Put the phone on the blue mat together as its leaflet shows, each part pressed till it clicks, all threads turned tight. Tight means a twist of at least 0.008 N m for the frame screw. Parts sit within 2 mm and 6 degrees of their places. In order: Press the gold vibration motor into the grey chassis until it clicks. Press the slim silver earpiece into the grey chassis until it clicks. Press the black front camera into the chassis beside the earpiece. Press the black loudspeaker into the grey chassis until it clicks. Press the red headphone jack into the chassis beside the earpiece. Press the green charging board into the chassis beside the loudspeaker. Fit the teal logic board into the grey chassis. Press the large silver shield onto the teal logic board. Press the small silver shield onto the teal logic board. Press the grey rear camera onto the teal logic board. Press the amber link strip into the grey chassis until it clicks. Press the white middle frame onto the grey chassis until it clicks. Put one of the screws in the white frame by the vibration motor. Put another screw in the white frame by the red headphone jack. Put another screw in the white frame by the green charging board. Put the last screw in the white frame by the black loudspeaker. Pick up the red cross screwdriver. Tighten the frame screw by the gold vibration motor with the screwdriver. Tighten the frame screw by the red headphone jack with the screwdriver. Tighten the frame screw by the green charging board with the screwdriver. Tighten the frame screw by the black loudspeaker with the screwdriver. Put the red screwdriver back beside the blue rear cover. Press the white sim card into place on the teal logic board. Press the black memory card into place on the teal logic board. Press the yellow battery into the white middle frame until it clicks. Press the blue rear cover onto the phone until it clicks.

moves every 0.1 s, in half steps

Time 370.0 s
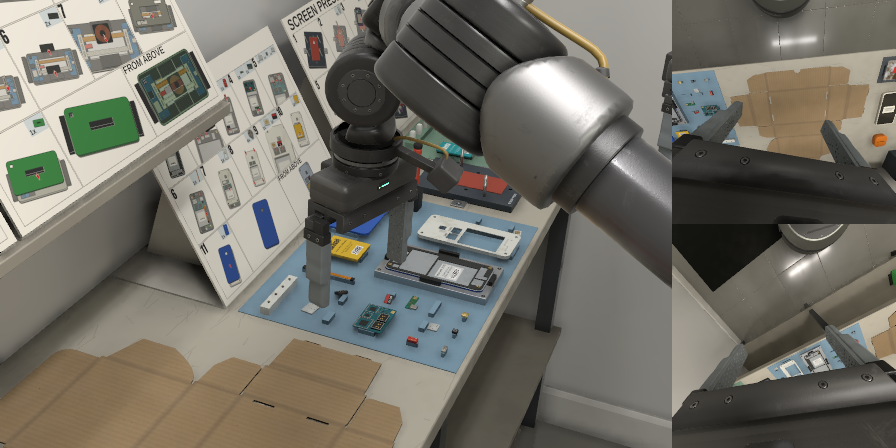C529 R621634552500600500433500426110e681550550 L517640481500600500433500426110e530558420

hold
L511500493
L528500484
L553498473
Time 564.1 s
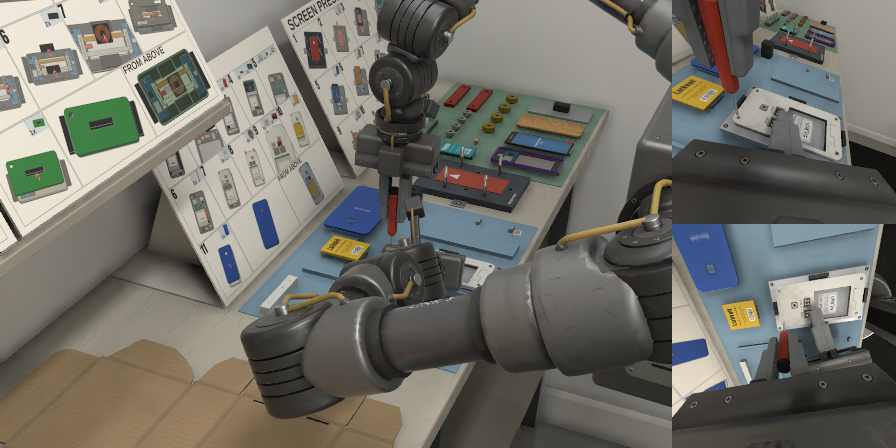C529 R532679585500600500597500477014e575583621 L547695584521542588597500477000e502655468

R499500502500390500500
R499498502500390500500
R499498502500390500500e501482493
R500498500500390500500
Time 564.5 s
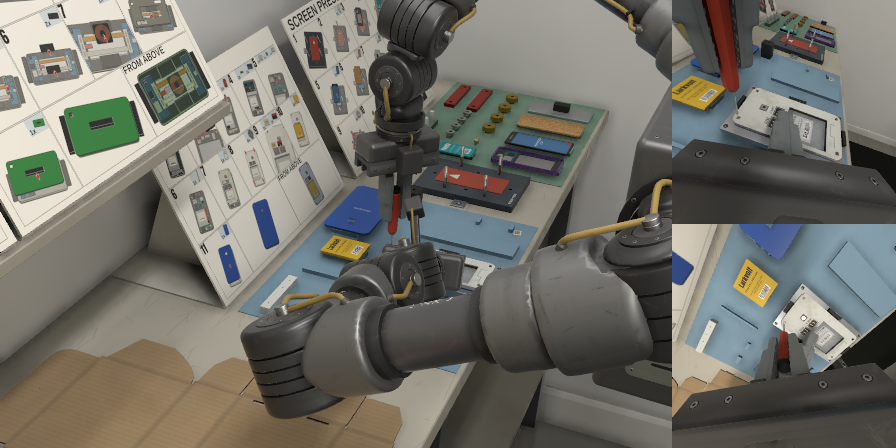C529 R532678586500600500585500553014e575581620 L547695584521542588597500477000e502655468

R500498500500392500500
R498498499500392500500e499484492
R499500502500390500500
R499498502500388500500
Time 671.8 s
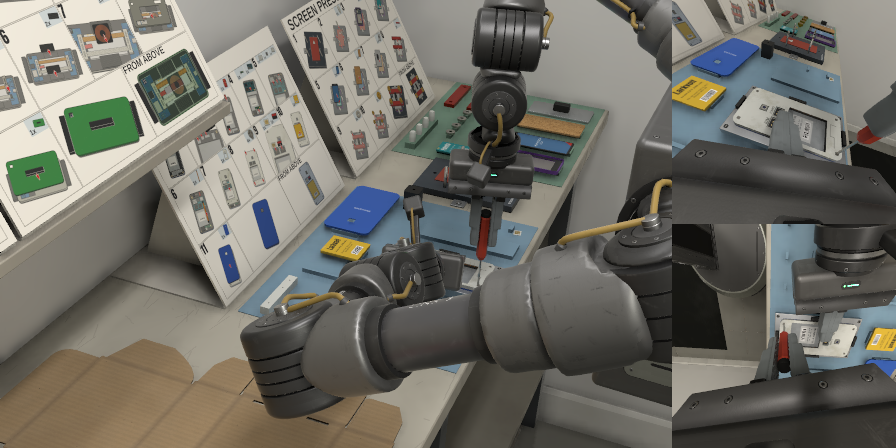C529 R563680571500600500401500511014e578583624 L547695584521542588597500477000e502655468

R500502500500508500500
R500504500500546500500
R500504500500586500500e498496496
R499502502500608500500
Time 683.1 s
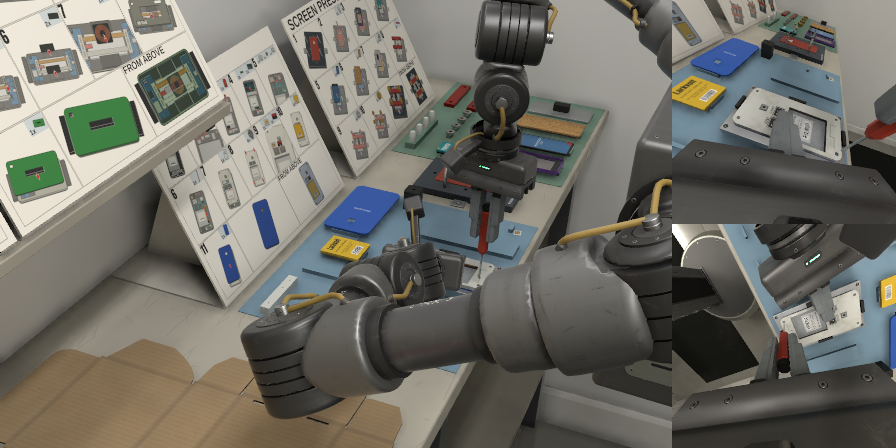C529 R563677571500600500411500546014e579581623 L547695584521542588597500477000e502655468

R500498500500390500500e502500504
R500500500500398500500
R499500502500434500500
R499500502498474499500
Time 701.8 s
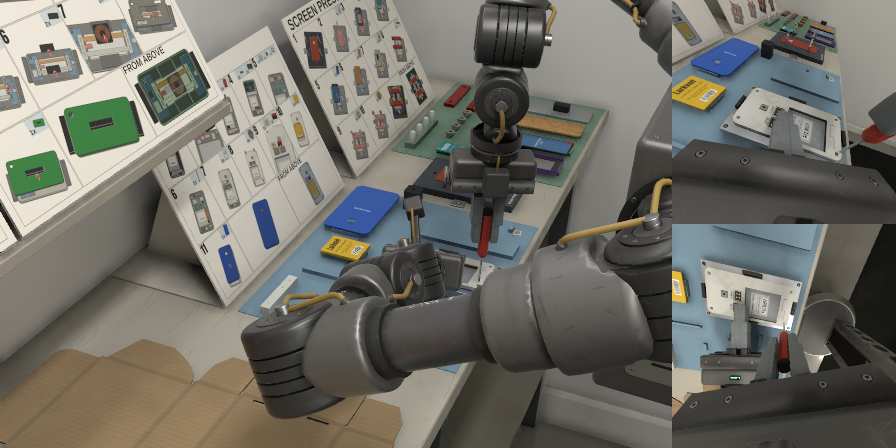C529 R563678572500600500599500512014e579578622 L547695584521542588597500477000e502655468

R498498499500390500500
R500498500500390500500e502504504
R500498503500390500500
R499498502500390500500
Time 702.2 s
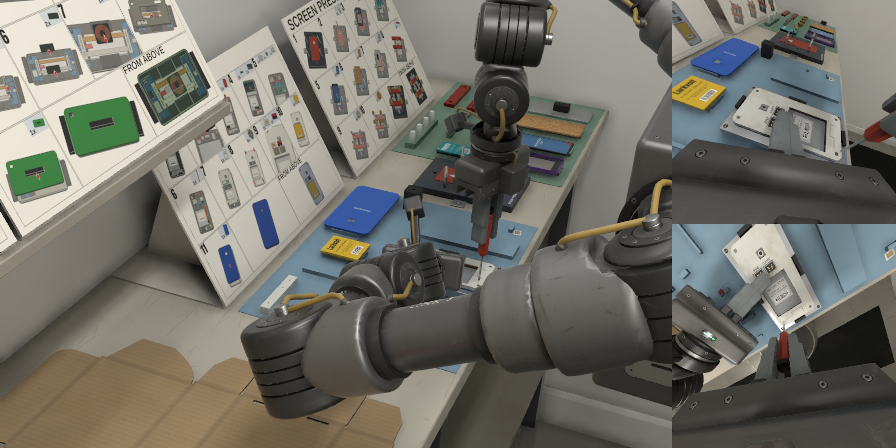C529 R563678572500600500562500579014e579579622 L547695584521542588597500477000e502655468

R500498500500390500500e502500504
R500498500499390502500
R499496502500398500500
R499498502500434500500
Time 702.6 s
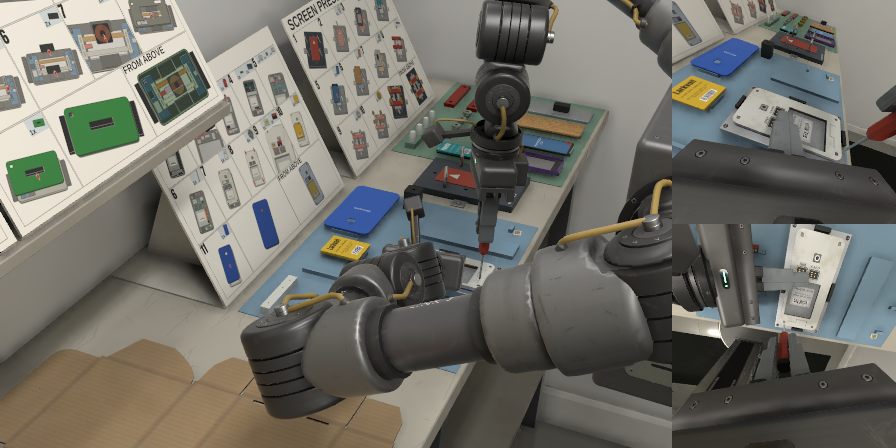C529 R564677571500600500493500600014e579580623 L547695584521542588597500477000e502655468

R497500500500474500500
hold
hold
R499502502500500500500
hold
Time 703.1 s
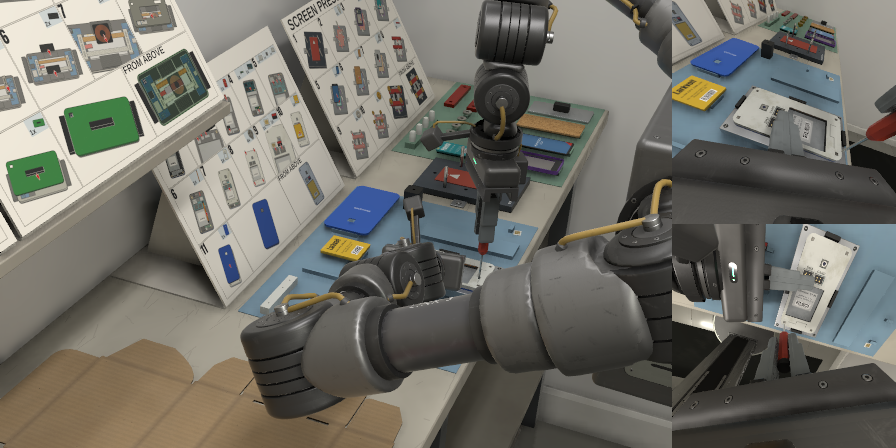C529 R563677571500600500488500599014e579580623 L547695584521542588597500477000e502655468

hold
R500500500
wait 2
R499500502
R499500502500498500500
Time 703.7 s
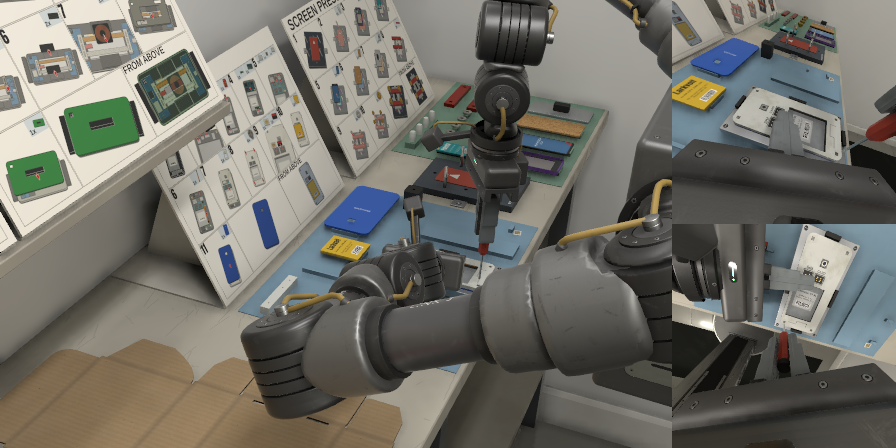C529 R563677571500600500488500599014e579580623 L547695584521542588597500477000e502655468

R499508502500488500500
R500514500500476500500
R502514501498480499500
R500510503
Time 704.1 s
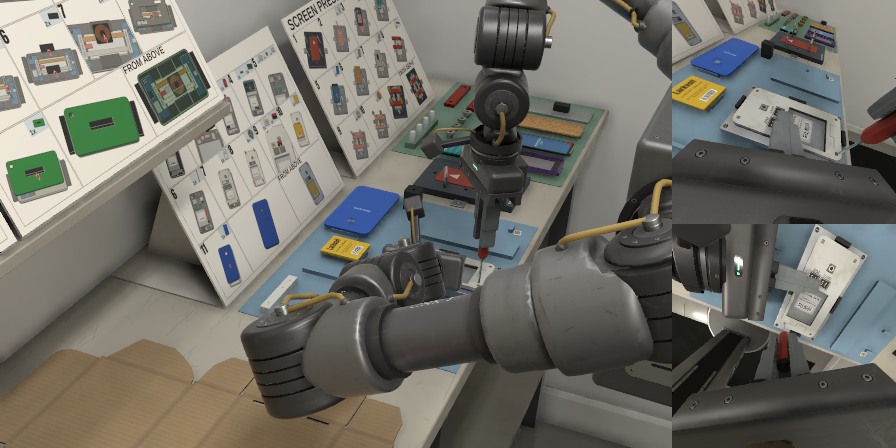C529 R564679571500600500477500597014e579583624 L547695584521542588597500477000e502655468

R499506502
R500504500
hold
R499502502
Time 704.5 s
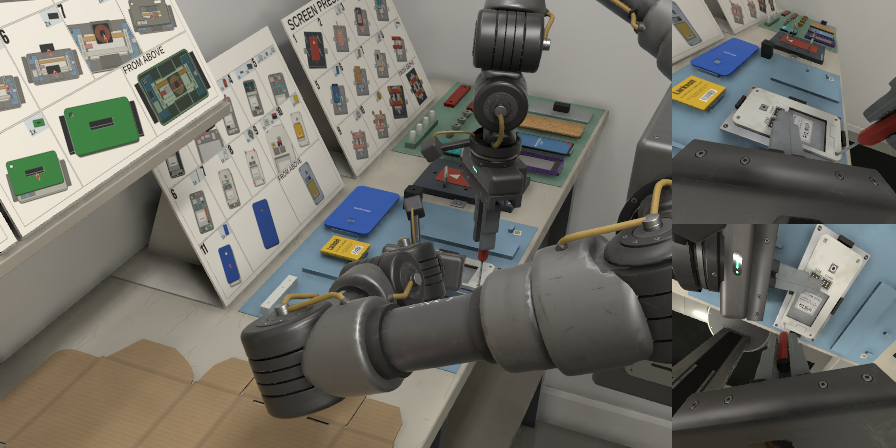C529 R564680571500600500476500597014e578583624 L547695584521542588597500477000e502655468

hold
R497502500
hold
R500502500
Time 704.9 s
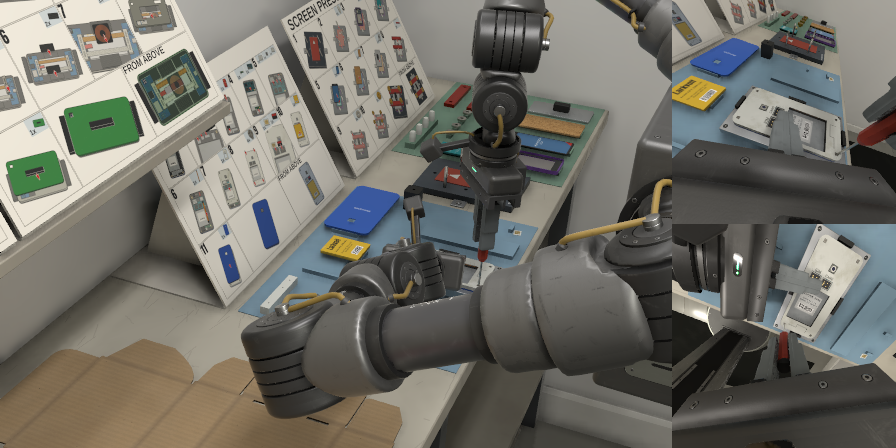C529 R563680571500600500476500597014e578583624 L547695584521542588597500477000e502655468

hold
hold
R502502501500500500500
R500502503
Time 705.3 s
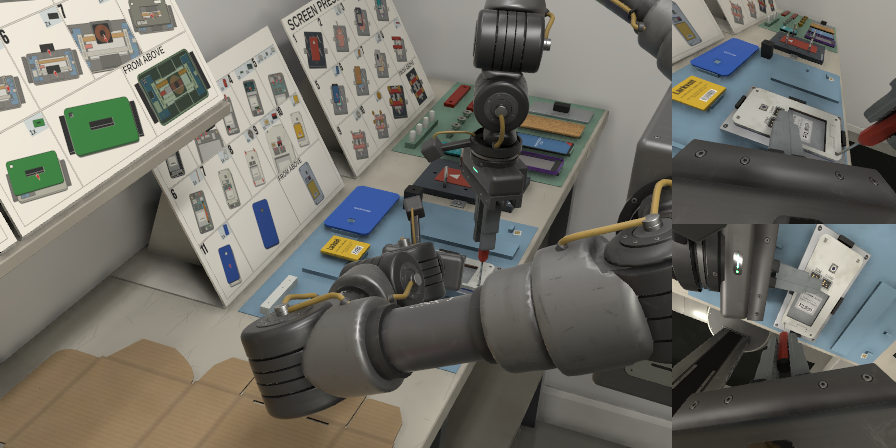C529 R564680571500600500476500597014e578583624 L547695584521542588597500477000e502655468

hold
R497502503500504500500
R499502502500534500500e498490493
R497504500500570500500
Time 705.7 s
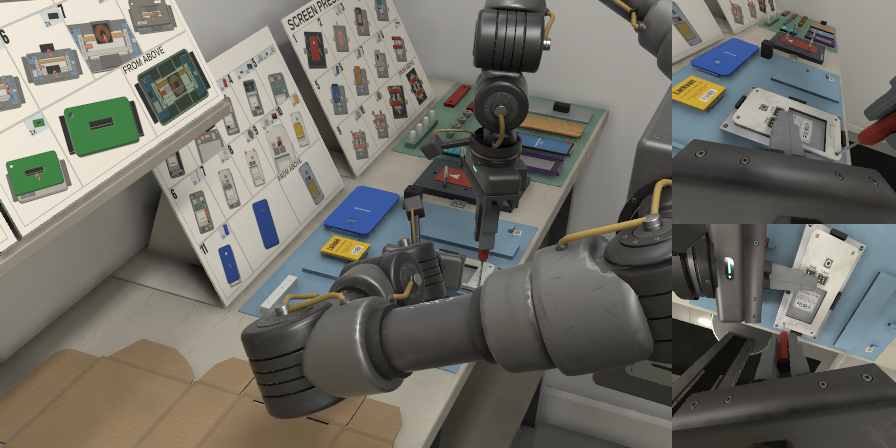C529 R564680571500600500492500600014e579583624 L547695584521542588597500477000e502655468

R497504500500590500500
R499504502500596500500
R499504502500598500500
R499504502500596500500e498494496
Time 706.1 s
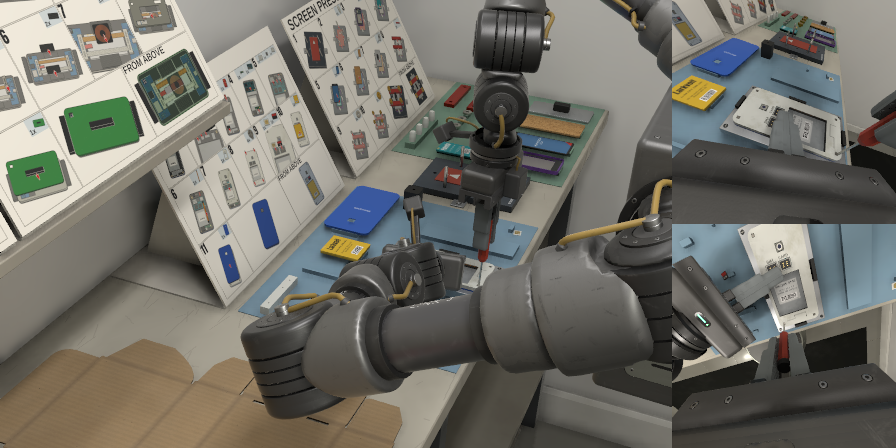C529 R564680571500600500557500582014e578582623 L547695584521542588597500477000e502655468

R499504502500596500500
R499504502500596500500
R499504502500596500500e497494495
R500504503500594500500
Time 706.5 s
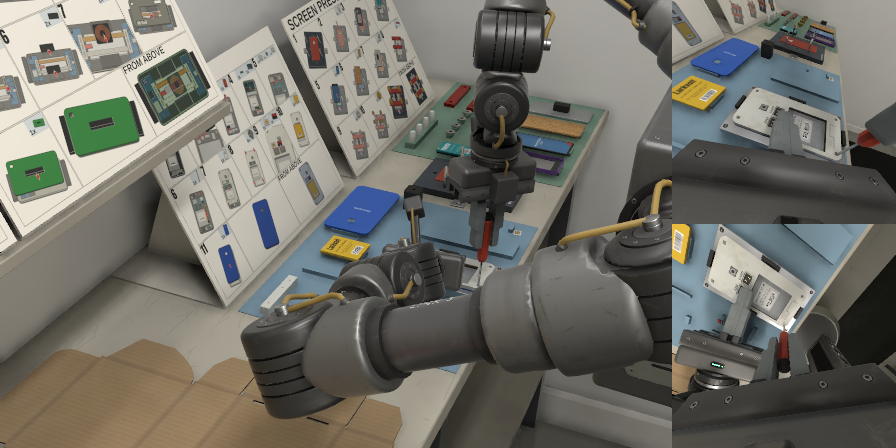C529 R563680571499600500596500528014e578580622 L547695584521542588597500477000e502655468

R500504503500580500500
R499504502500562500500
R499504502498550499500
R499506502498546499500
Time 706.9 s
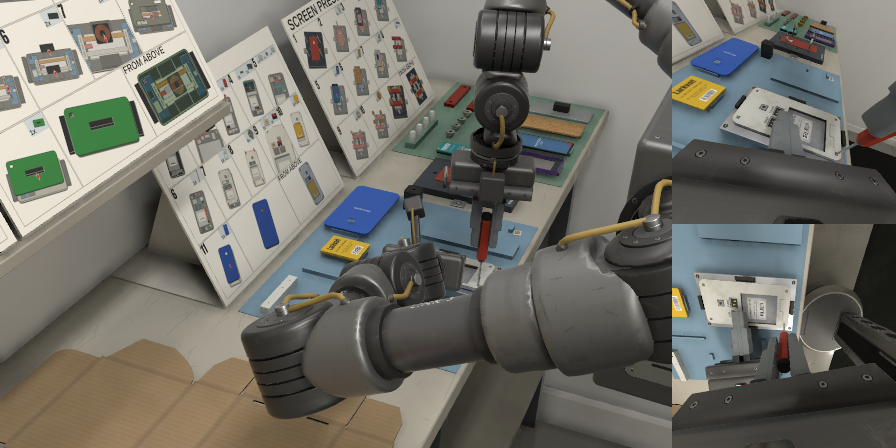C529 R564680571500600500599500484014e578580622 L547695584521542588597500477000e502655468

R499506502500530500500
hold
R499506502500502500500
hold
hold
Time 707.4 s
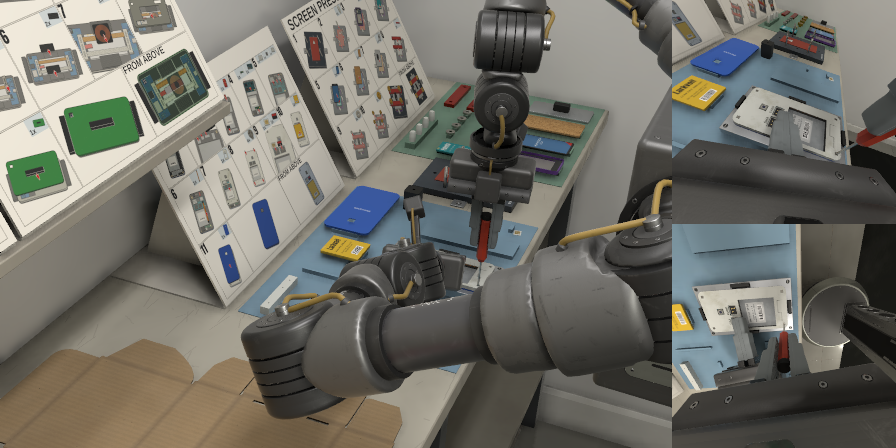C529 R564680571499600500597501474014e578580622 L547695584521542588597500477000e502655468

R499502502
R499500502
R500498500
R500494500500492500500
R499494502500456500500e503490497
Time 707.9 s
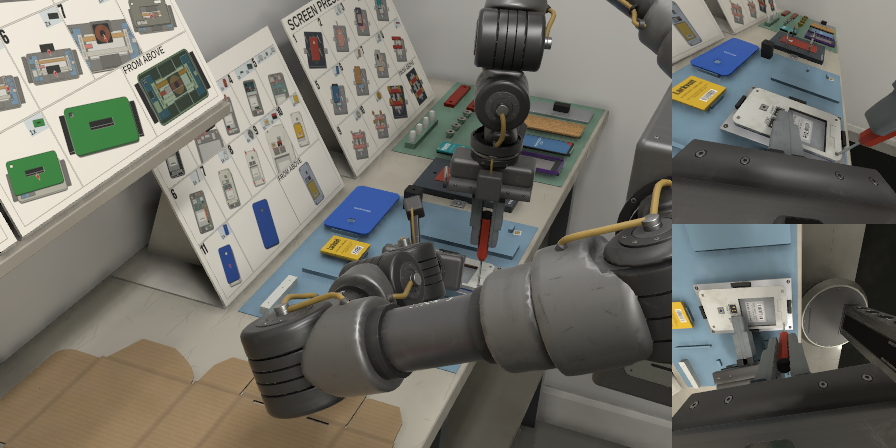C529 R564679571499600500598501479014e578579622 L547695584521542588597500477000e502655468

R499496502500416500500
R499496502500396500500
R499496502500392500500
R499496502500390500500e502500501
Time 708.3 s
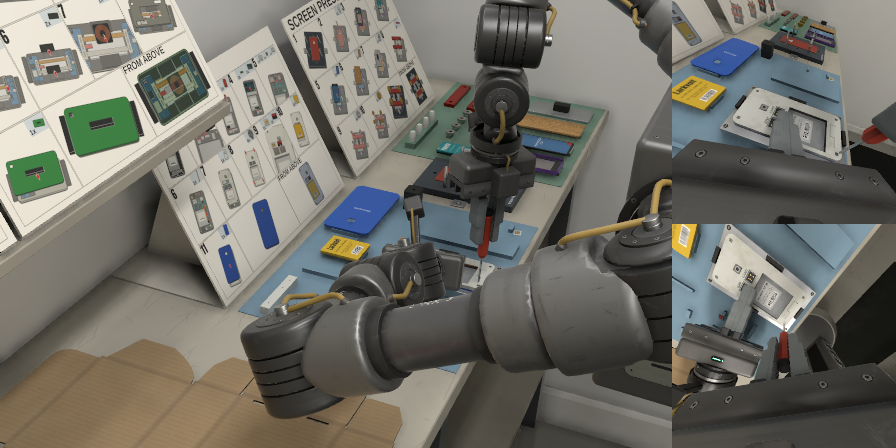C529 R563679572500600500587500550014e579579623 L547695584521542588597500477000e502655468

R500496500500390500500
R498496499500392500500
R500496500500398500500
R499496502500434500500
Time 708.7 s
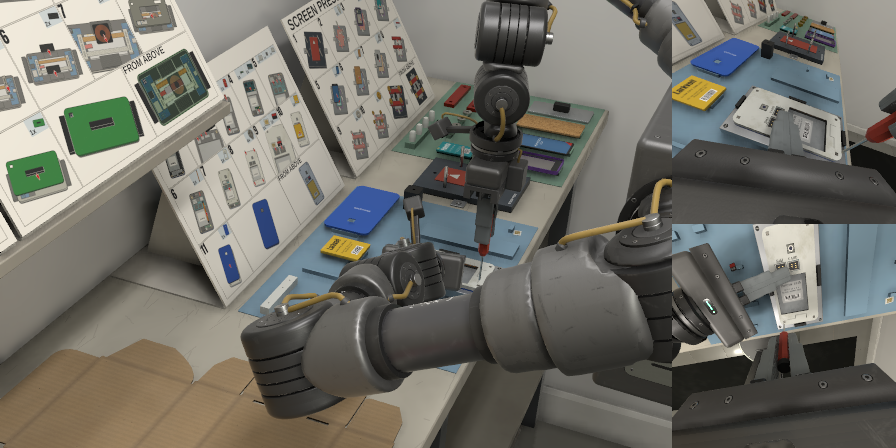C529 R564678571500600500531500595014e579580623 L547695584521542588597500477000e502655468

R499498502500474500500
hold
hold
R499500502500500500500
hold
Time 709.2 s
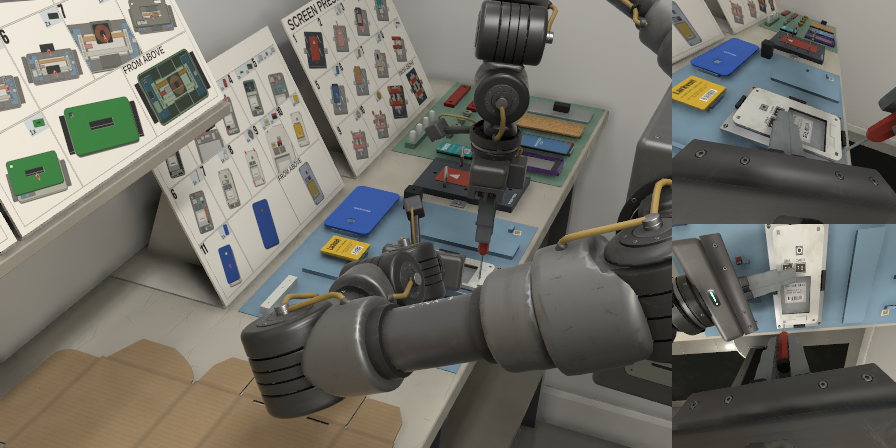C529 R563677571500600500526500597014e579580623 L547695584521542588597500477000e502655468

hold
hold
hold
R500500500500496500500e501494498
R500504500500474500500e498498499
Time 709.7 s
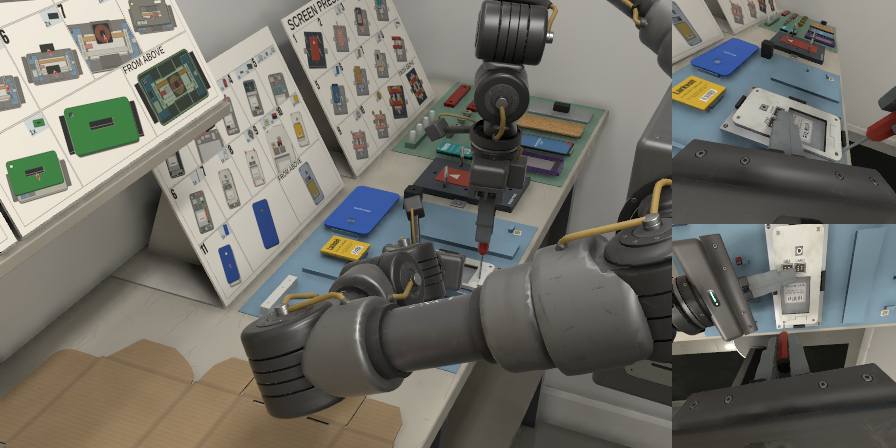C529 R563677571500600500525500597014e579580623 L547695584521542588597500477000e502655468

R500506500500454500500
R499510502500462500500
R499514502
R499512502
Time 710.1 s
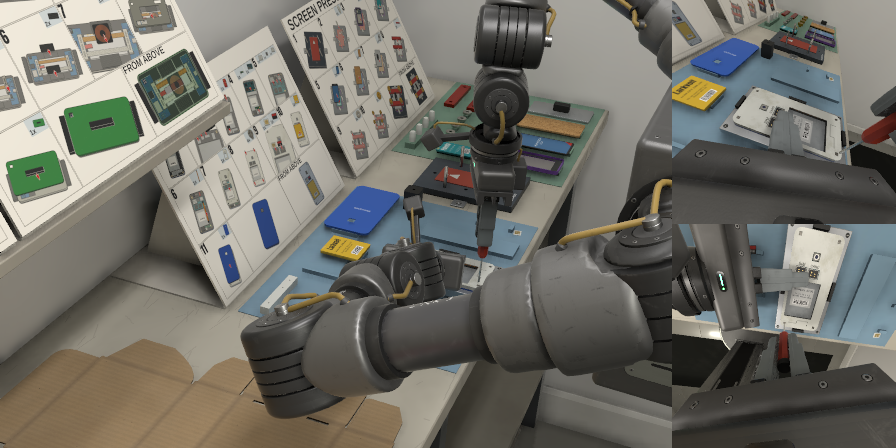C529 R563679571500600500503500600014e578582623 L547695584521542588597500477000e502655468

R499508502
R499506502
hold
hold
hold
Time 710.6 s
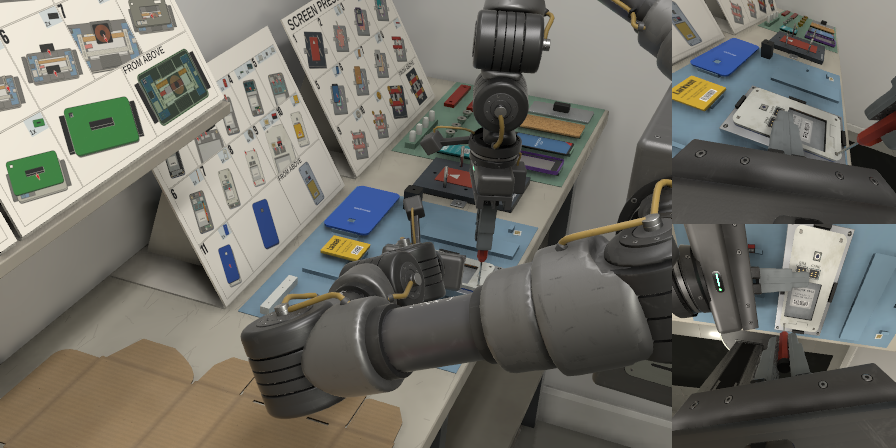C529 R563680571500600500503500600014e578583623 L547695584521542588597500477000e502655468

R500502500
hold
hold
R500502503
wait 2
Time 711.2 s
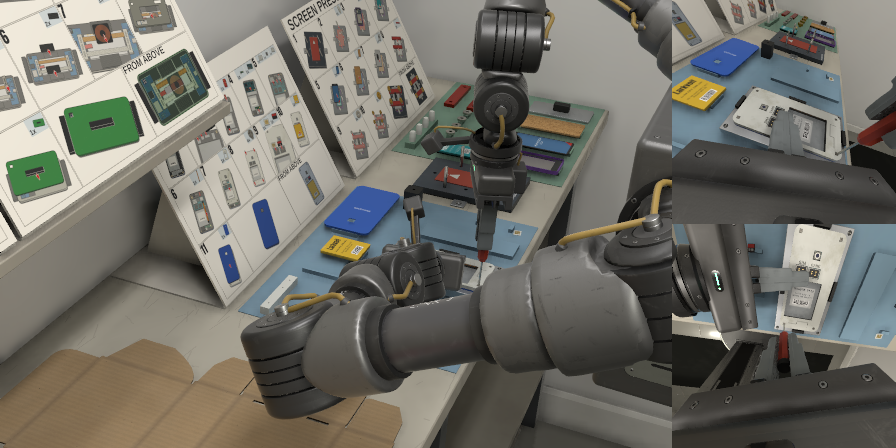C529 R564680571500600500503500600014e578583623 L547695584521542588597500477000e502655468

hold
R499502502
R497502500
hold
R497504500500502500500
R499504502500504500500
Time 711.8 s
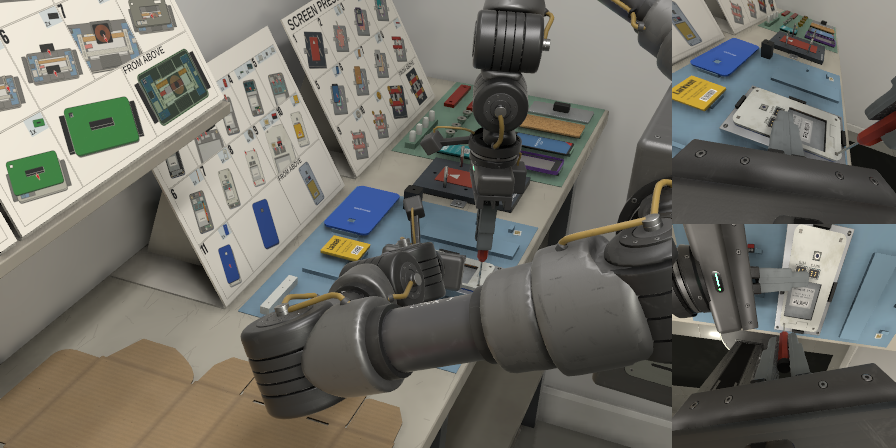C529 R563680571500600500503500600014e578583623 L547695584521542588597500477000e502655468

R499506502500514500500
R499506502499522502500
R499506502499526502500
R499506502498526499500
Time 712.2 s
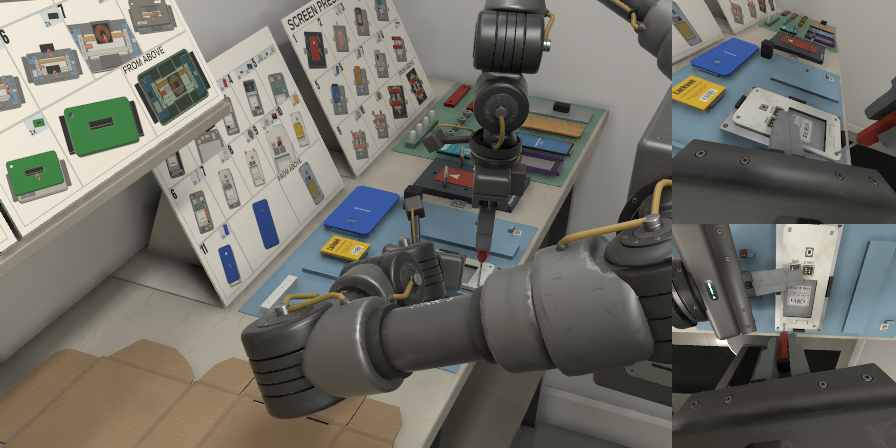C529 R563680571500600500516500599014e578583623 L547695584521542588597500477000e502655468

R500506500498518499500
hold
hold
hold
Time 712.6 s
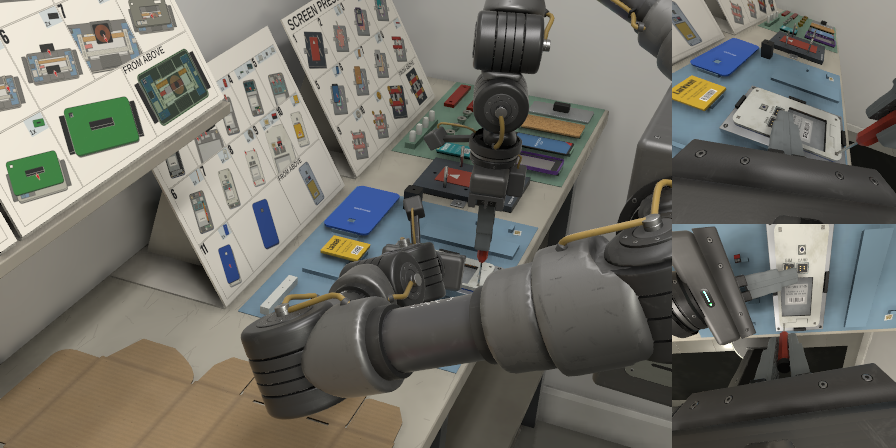C529 R563680571500600500523500597014e578583623 L547695584521542588597500477000e502655468

R500504500498496499500
R500502500498492499500
R500500500498492499500
R500498500500492500500e500492497
